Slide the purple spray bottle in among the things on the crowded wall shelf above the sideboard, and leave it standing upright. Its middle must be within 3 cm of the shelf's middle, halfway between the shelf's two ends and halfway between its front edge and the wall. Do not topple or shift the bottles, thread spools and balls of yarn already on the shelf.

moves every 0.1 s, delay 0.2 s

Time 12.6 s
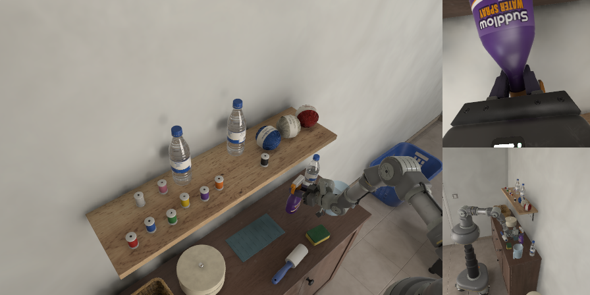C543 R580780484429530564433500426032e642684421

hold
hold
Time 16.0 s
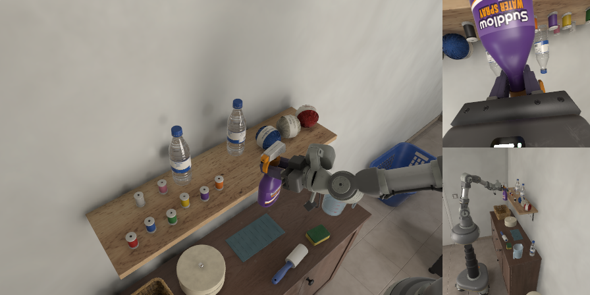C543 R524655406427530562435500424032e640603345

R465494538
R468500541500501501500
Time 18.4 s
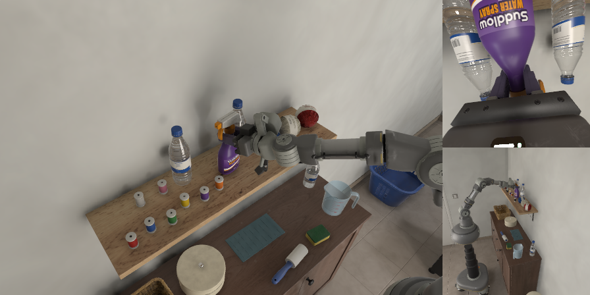C543 R498656436429529564433500426032e616619368

R501504499
R501505500
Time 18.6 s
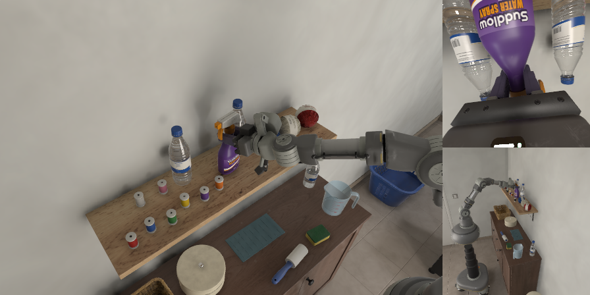C543 R498656436429529564433500426032e616619368

R501506500
R502505499
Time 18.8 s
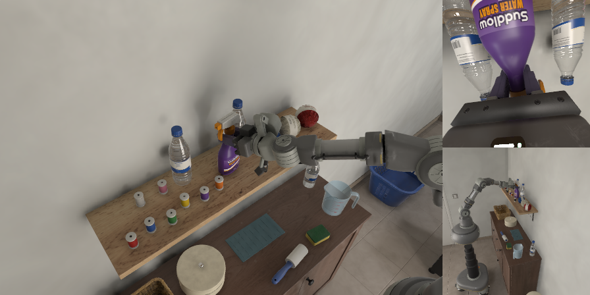C543 R498657436429529564433500426032e616619368

R502505499
R501506499
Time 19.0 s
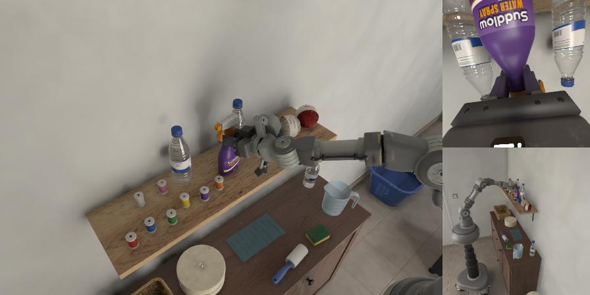C543 R498658436429529564433500426032e615620368

R500499499
hold
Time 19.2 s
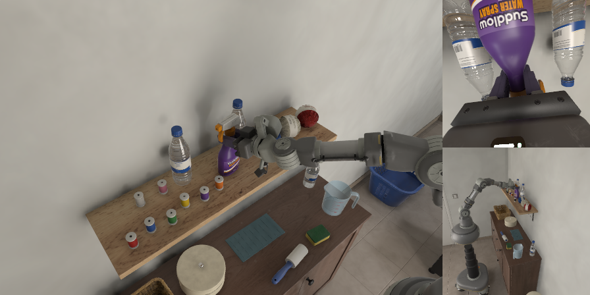C543 R498658436429528565433500426032e616620368

hold
hold
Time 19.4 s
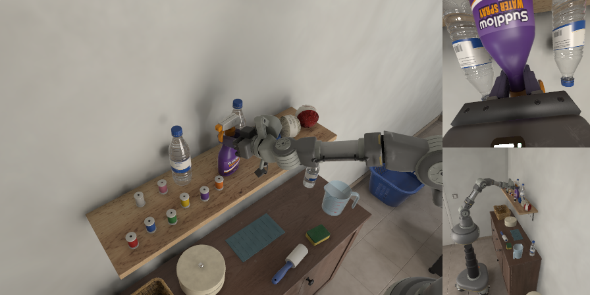C543 R498658436429529564433500426032e615620368

hold
hold
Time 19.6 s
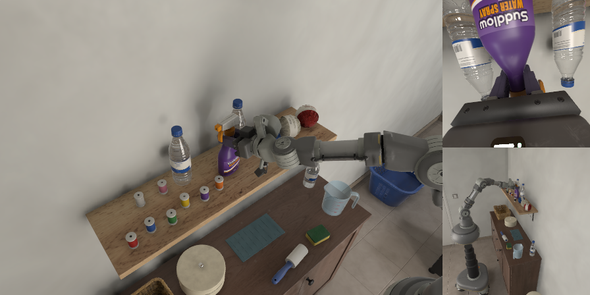C543 R498658436429529564433500426032e615620368

R501499499499500500510
hold
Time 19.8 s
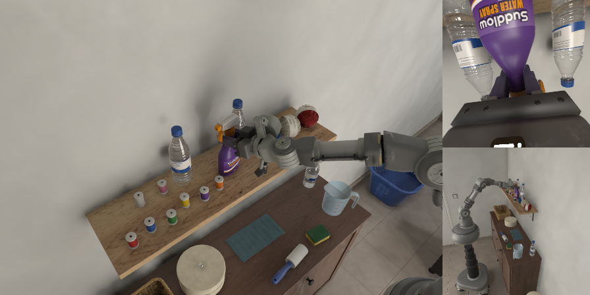C543 R498658436429529564433500426032e615620368

hold
hold
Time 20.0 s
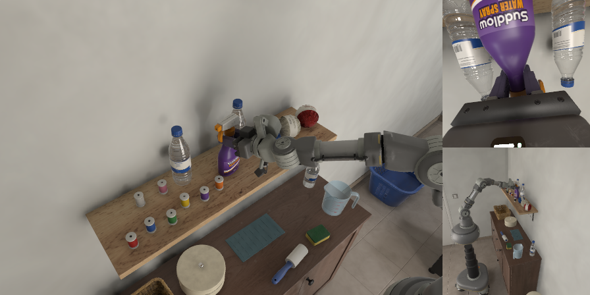C543 R498658436429529564433500426032e615620368

hold
hold
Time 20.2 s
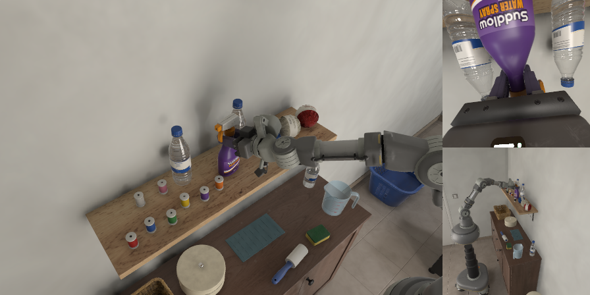C543 R498658436429529564433500426042e615619368

R503500498
R508498494
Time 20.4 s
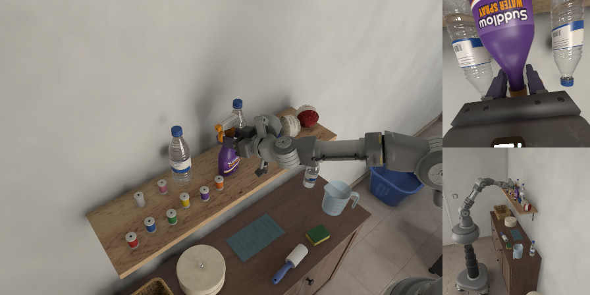C543 R498658436429529564433500426042e615619368

R515494487
R524490479
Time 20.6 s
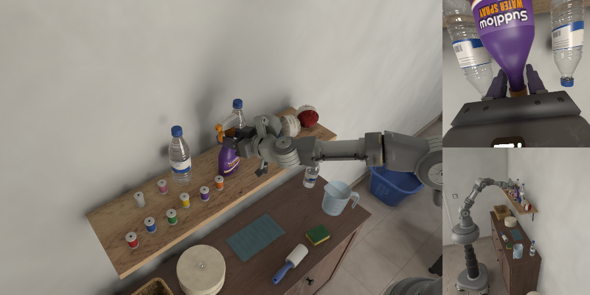C543 R498658435429529564433500426042e616619367

R531486471
R538484465
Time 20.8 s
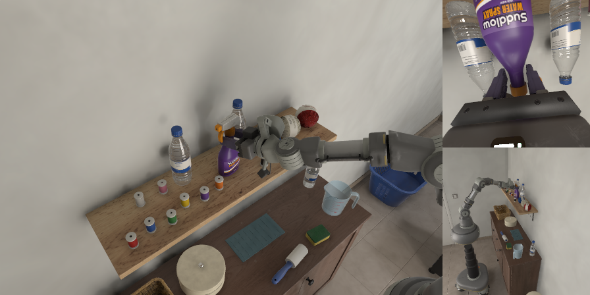C543 R502657433429529564433500426042e619616365

R540483464
R539484466
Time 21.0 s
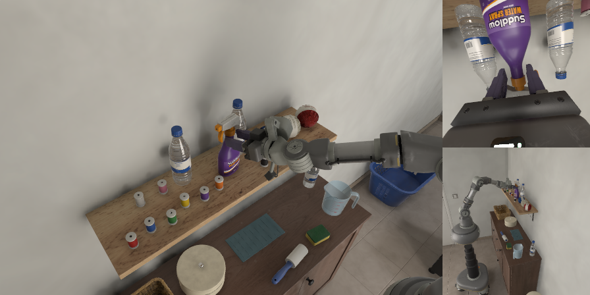C543 R507654427429529564433500426042e625612361

R533487471
R527489475
